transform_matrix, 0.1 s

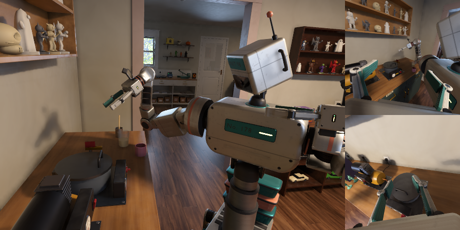R 359 -608 1239, 83 -18 -53, -25 -97 -6, 64. L 343 98 1345, -1 -100 -7, -99 2 -14, 144. Camera 1011 189 1491, -80 -53 -28, -56 82 5
right matrix: 0.502 -0.247 0.829 0.359 -0.183 -0.967 -0.177 -0.608 0.845 -0.063 -0.531 1.239; gripper: 0.064
left matrix: -0.138 -0.990 -0.014 0.343 -0.071 0.024 -0.997 0.098 0.988 -0.137 -0.073 1.345; gripper: 0.144

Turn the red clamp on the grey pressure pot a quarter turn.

right matrix: 0.571 -0.404 0.714 0.360 -0.312 -0.912 -0.267 -0.642 0.759 -0.070 -0.647 1.192; gripper: 0.052
